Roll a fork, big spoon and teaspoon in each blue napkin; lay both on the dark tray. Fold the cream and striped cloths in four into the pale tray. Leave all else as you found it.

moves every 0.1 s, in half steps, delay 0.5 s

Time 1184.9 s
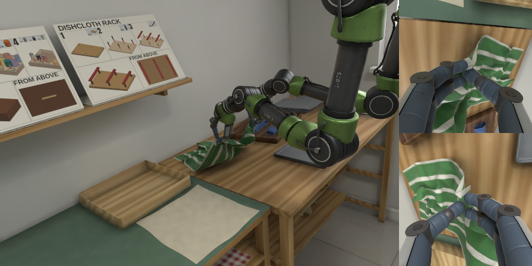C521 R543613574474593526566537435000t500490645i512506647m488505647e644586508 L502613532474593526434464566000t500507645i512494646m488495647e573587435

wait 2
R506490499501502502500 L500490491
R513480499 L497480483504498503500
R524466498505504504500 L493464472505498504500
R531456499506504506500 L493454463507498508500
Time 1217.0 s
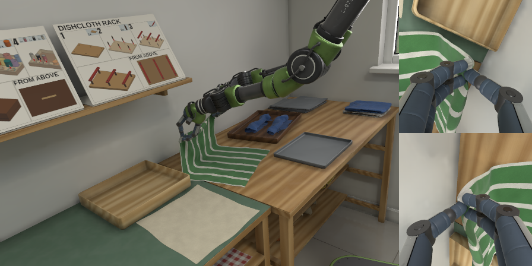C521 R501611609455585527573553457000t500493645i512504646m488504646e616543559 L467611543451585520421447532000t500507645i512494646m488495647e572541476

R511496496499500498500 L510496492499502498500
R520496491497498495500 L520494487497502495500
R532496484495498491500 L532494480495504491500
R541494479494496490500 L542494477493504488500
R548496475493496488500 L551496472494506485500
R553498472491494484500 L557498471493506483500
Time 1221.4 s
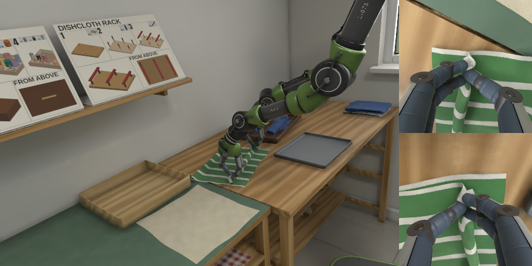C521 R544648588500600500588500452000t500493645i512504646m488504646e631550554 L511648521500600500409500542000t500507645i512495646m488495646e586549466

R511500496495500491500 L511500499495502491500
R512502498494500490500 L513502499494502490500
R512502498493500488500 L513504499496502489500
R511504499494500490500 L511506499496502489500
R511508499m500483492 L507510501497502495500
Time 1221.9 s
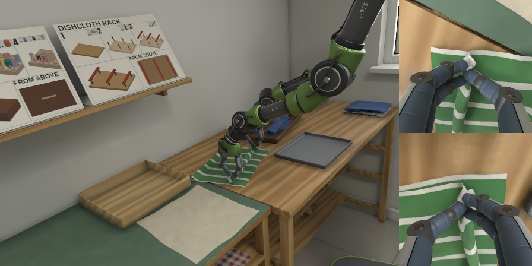C521 R544648588500600500588500452000t500493645i512504646m488504646e631550554 L511648521500600500409500542000t500507645i512495646m488495646e586549466

R511512499500498500500 L504512500500502500500
R508514498503498505500 L504514500503502505500
R505514497505500509500 L503512498505500509500
R503510498506500510500 L503512498506500510500
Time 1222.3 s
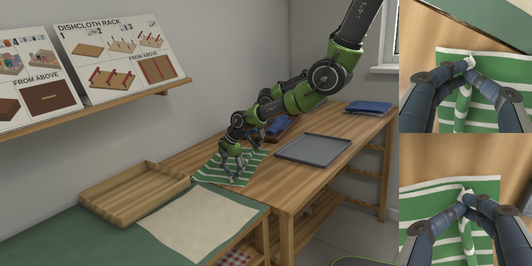C521 R546649587505600497588494452000t500493645i512504646m488504646e629549555 L512648521505600497410506542000t500507645i512495646m488495646e584549468

R503508498505500509500 L503510498505500509500
hold
R502502499502500503500 L500502500502500503500
R502502499
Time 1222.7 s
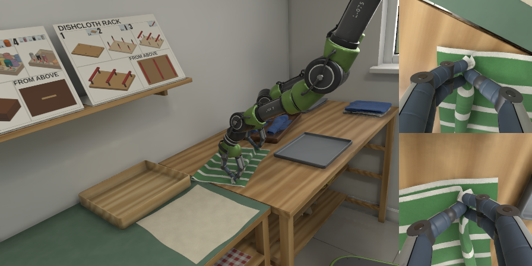C521 R547651587507600496588492453000t500493645i512504646m488504646e629549556 L513650521507600497410508543000t500507645i512495646m488495646e583548469

hold
hold
hold
hold
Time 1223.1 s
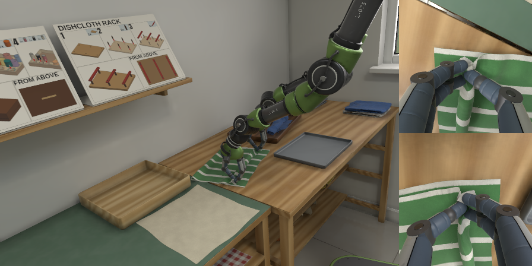C521 R547652587502600499588497453000t500493645i512504646m488504646e631550555 L513652521502600499410503544000t500507645i512495646m488495646e584548468

hold
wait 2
L502500499
L502502499
R502500499
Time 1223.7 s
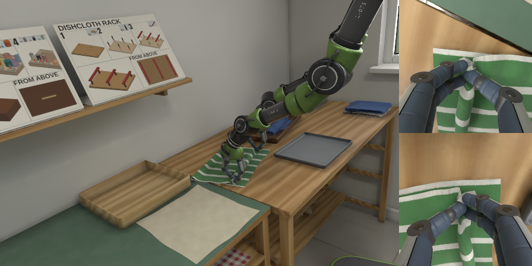C521 R547652587502600499588498453000t500493645i512504646m488504646e631550555 L513652521502600499410502543000t500507645i512495646m488495646e584548468

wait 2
Rt500520490i500485493m500484492 Lt500479489i500516492m500516492
Rt500510494i500495496m500493496 Lt500489494i500507496m500507496
Rt500491500i500512500m500512500 Lt500509499i500489499m500489499
Rt500478501i500524500m500524500 Lt500523500i500477500m500477500
Rt500474502i500526501m500526501 Lt500526501i500475501m500475501
R502498499t500482501i500518500m500518500 Lt500518501i500483501m500482501
Rt500493500i500508500m500508500 Lm500493500
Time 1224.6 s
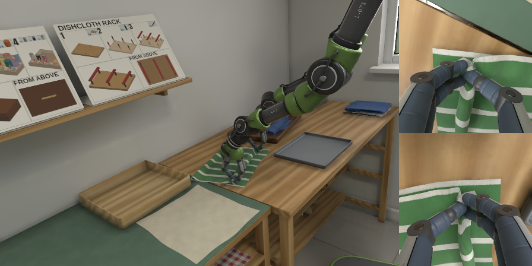C521 R547652587502600499588498453000t500493645i512504646m488504646e631550555 L513653521502600499410502543000t500507645i512495646m488495647e584548468

Ri500502500m500502500 Lt500503500i500498500
Lt500501500
R503498498 L503500498t500499500
R505500497 L505500497t500499500
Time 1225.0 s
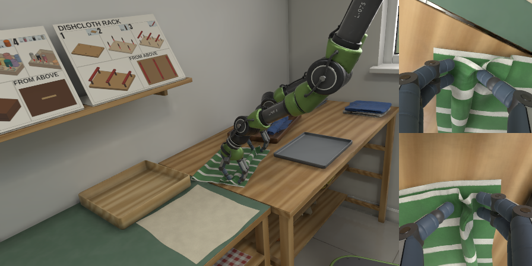C521 R547653587502600499588498453037t500472646i512526647m488526647e631550555 L513653521502600499410502543037t500528645i512474647m488474647e584548468

R507500496 L507502496
R509502495 L509500495
R509502495 L510500494
R510502494 L510500494
R509502495 L510500494
R510502494 L510500494
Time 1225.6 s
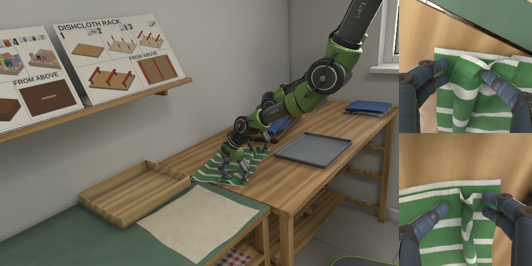C521 R547653587502600499588498453045t500468646i512530646m488530647e631550555 L513653521502600499410502543044t500531645i512470647m488470647e584548468

R509500495t500501500 L510502494
R510500494 L510500494
R510500494 L510500494
R511500496 L510500494
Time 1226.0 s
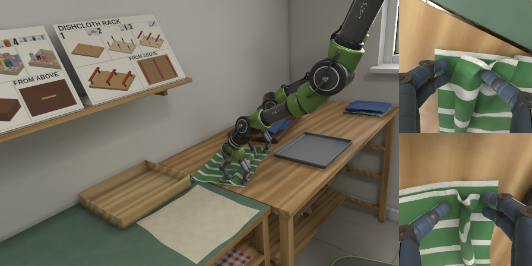C521 R548653587502600499588498453045t500468646i512530646m488530647e632550554 L514653521501600500410501543044t500531645i512470647m488470647e585549467

R511500496t500502500 L510502494
R511500496 L510502494
R509500495 L510500494t500499501
R509500495 L510500494
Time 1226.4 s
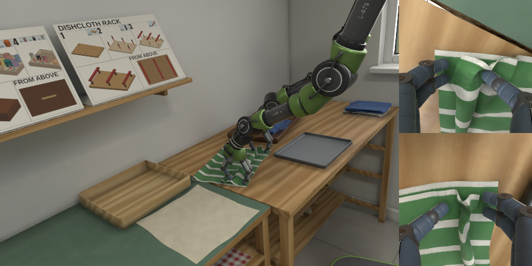C521 R550653586501600499588498453045t500468646i512530646m488530647e634551554 L516653520501600500410501543045t500532645i512470647m488470647e587550466

hold
L505502497t500498500
hold
hold
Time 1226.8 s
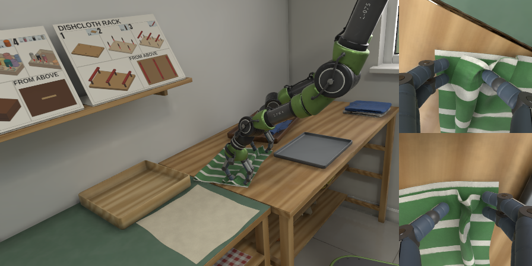C521 R551653585501600499588498453044t500469646i512530646m488530647e635552553 L517653519501600500410501543045t500532645i512470647m488470647e588550465

R502496499 L503500498
R503492498 L503494496
R502486499 L503488496t500498499
R502478499t500500499 L502482499499500498500
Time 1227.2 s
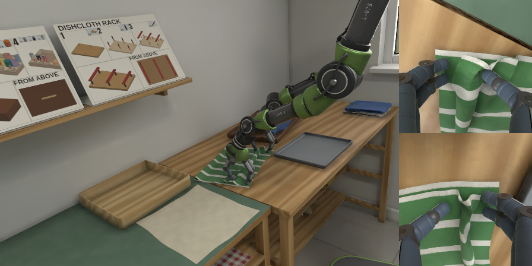C521 R552653585501600499588498453044t500469646i512530646m488530647e636552552 L518653519501600500410501543044t500531646i512470647m488470647e589551464

R502474499t500499500 L502476499t500500499
R502472499 L503472501t500501500
R499472498 L503472501
R500474496 L502474503
R500478496 L502478503t500501500
R500482496 L502482503
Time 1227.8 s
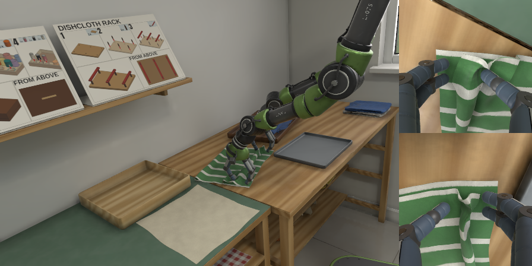C521 R552652585502600499588498453043t500470645i512530646m488530647e638552552 L518652518502600499410502543043t500530645i512470647m488470647e590551463

hold
hold
hold
hold
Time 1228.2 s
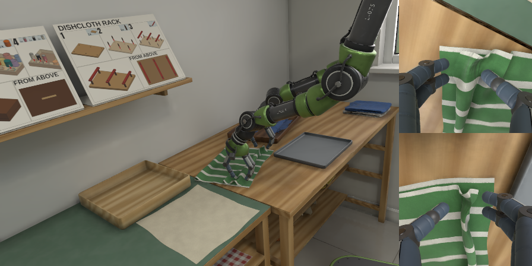C521 R552648585502600499588498453044t500469646i512530646m488530647e640553551 L518648519502600499410502543043t500530645i512470647m488470647e592552462

Rt500501500m500499500 L499498498t500509500i500491500m500491500
Rt500507498i500495499m500495499 L496498500t500512500i500488500m500488500
Rt500503500i500497500m500497500 L491498500
R503498498t500505499i500496499m500496499 L488498502
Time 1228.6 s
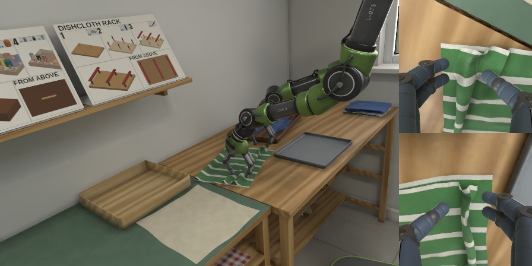C521 R552645584502600499588498453044t500469646i512530646m488530647e641553551 L518646519502600499410502543044t500531645i512470647m488470647e593552462

Rt500512497i500491498m500490498 L485498502501502502500
Rt500502500i500498500m500498500 L483498503
R501500497t500496501i500501501m500502501 L485498502
Rt500493502 L485498502
R501500497 L488498502
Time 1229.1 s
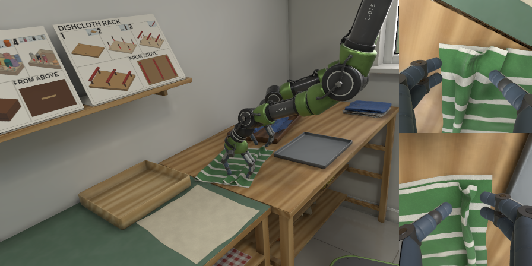C521 R552645584502600499588498453037t500473645i512527646m488527646e641553551 L517646519502600499410502543065t500542645i512459647m488460647e592552462

R502500499 L489500501
R500504500 L492504502
R498508501 L492508502
R497512502 L494512501
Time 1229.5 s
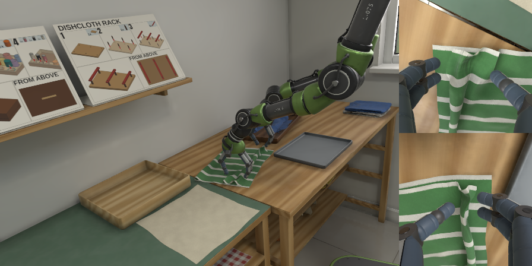C521 R552645584502600499588498453032t500475645i512525646m488524646e641553551 L515646520502600499410502544067t500543645i512458647m488459647e590551463

R493514504 L494514501
R493516504 L494514501
R491514505 L493512504
R491512505 L493512504
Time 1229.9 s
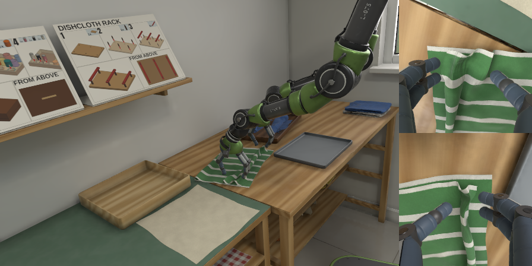C521 R552646584502600499588498453035t500473645i512526646m488526646e641553551 L513646520501600499410502544068t500543645i512458647m488459647e588551464

R489508504 L491510505
R490508506 L491508505
R490508506 L490508506
R490508506 L492508502
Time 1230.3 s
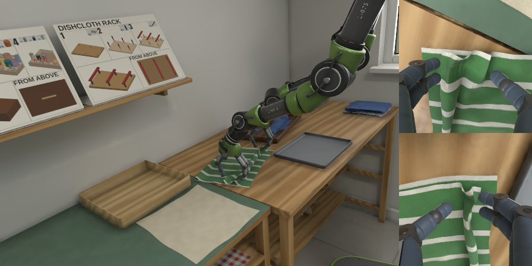C521 R551649585502600499588498453036t500473645i512526646m488526647e638553552 L511648521502600499410502544068t500543645i512458647m488459647e586549466

R492508502 L492508502
R494508501 L495506503
R496506500 L497506502
R498504501
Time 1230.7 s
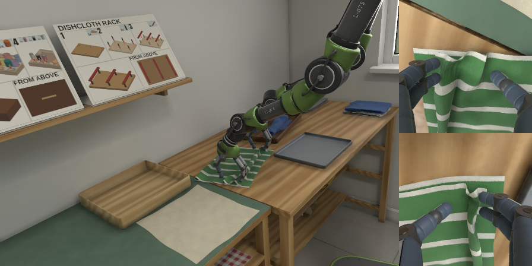C521 R549650586502600499588498453036t500473645i512526646m488526647e635552553 L510650522501600499410502544068t500543645i512458647m488459647e582548469

hold
hold
hold
hold
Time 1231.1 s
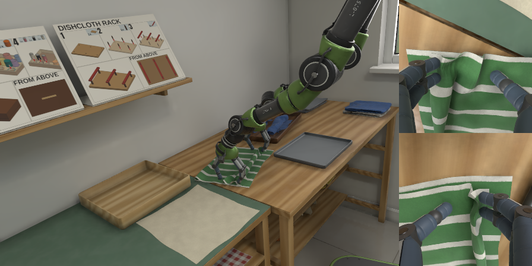C521 R547652586502600499588498453036t500473645i512526646m488526647e632550554 L508652522502600499410502544068t500543645i512458647m488459647e579546471

L502500499
R502500499 L502502499
R502502499 L502502499
R502504499 L502502499
L502502499
R502502499 L502502499
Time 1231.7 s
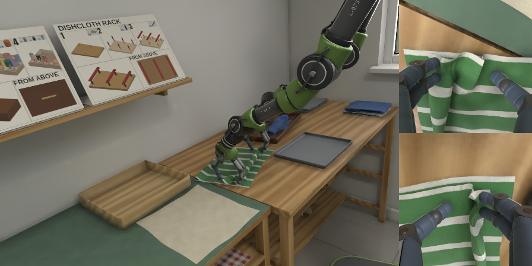C521 R547653586502600499588498453036t500473645i512526646m488526647e631550554 L508652523501600499410502544068t500543645i512458647m488459647e578545472

hold
hold
hold
Rt500495500i500505500m500504500 Lt500505501i500496500m500496500
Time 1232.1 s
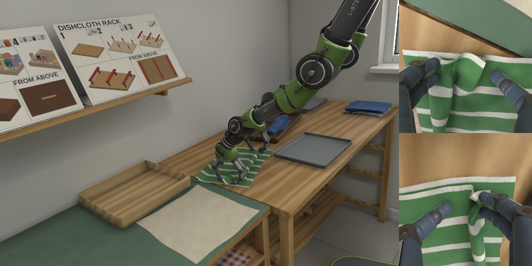C521 R547653586502600499588498453036t500473645i512526646m488526646e630550555 L508653523501600499410502544068t500543645i512458647m488459647e577545472

R503502498t500487500i500511500m500512500 L504502495t500514500i500488500m500488500
R507502496t500485500m500513500 L506502494t500516500i500486500m500489500
R509500495t500487500m500508500 L510502492t500515499i500487499
R509500495t500490500i500505500m500504500 L510500494i500491499
R509500495 L510500494
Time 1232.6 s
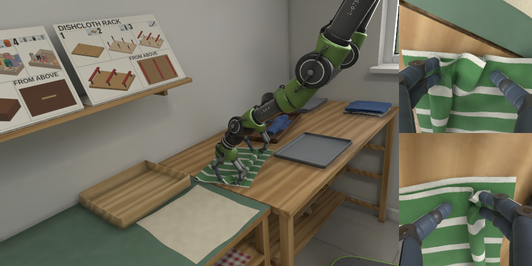C521 R547653586501600499588498453035t500473645i512526646m488526646e630550555 L508653523501600500410501544068t500543645i512458647m488459646e577544473

R509502495t500498500i500501500m500501500 L510500494t500496501i500503501m500503501
R510502494t500508500i500494500m500495500 L510500494t500486501i500511501m500508500
R510500494t500517498i500488498m500489498 L510502494t500477501i500518501m500514500
Rt500525496i500483497m500483497 L510502494t500476499i500519500m500516499
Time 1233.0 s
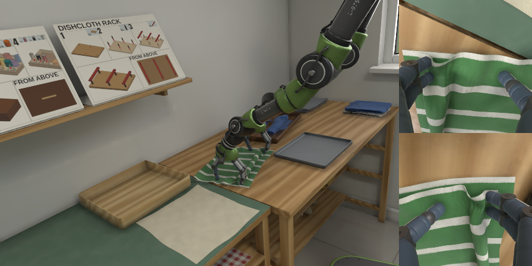C521 R547653586501600499588498453057t500461645i512535646m488537646e631550554 L508653522501600500410501544092t500556645i512446647m488448647e577545472

R505502497t500519497 Lt500484498m500512499
R502500499t500509499i500492500m500492500 Lt500489498i500512499m500510499
Rt500502501i500496501m500496501 Lt500494499i500510499m500509499
Rt500499502 Lt500497500m500506500
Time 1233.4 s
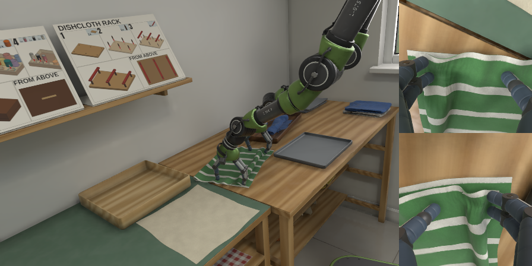C521 R548653586501600499588498453061t500458645i512536646m488536646e632550554 L509653522501600500410501544092t500556646i512445647m488450647e579546471

Rt500498502i500499501m500499501
Lt500499501m500502501
Ri500500501
Rt500499501 Lt500500501
